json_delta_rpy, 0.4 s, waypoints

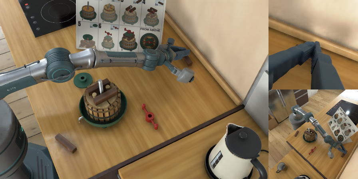R 1009 118 50, 85 35 -40, 38 -93 -1, 0. Base. Camera 520 -807 1166, 14 56 -81, 97 -24 1

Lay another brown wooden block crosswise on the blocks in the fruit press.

{"arm": {"position": {"x": -13.3, "y": -2.7, "z": -13.9}, "rotation": {"roll": -0.5, "pitch": 1.0, "yaw": 0.0}}, "base": {"forward": 0.0, "left": -0.1, "turn_left": 0.0}}
